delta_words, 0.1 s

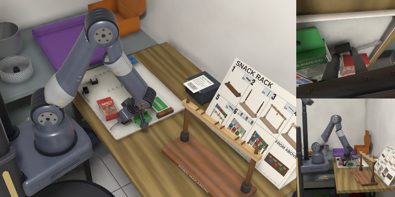R -105 1094 1109, -41 83 38, -67 1 -74, 30. Base. Camera 1121, 0 67 75, 100 0 0

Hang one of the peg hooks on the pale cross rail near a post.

R right 0 tipaway 0 close 4
